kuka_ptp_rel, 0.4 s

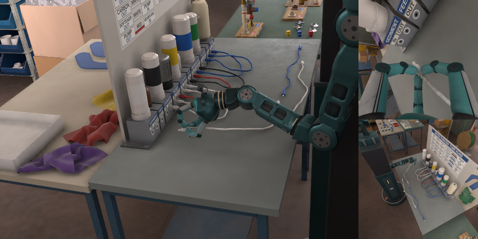R joints 108 6 103 50 -36 133, 16 -522 59, 12 -69 -71, -11 70 -70, 11, tips 0 -11 135, 13 7 135, -13 7 135. Torso joints 662. Base. Camera 1211 -18 850, -79 -35 -50, -33 94 -12

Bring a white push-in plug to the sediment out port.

PTP_REL {A1 -1.85, A2 6.97, A3 -14.56, A4 0.73, A5 12.87, A6 -2.44}
GRIP(0.0)
SET_index({index_x -1.1, index_y -1.1, index_z -1.5})
SET_middle({middle_x 1.1, middle_y -0.1, middle_z -1.0})
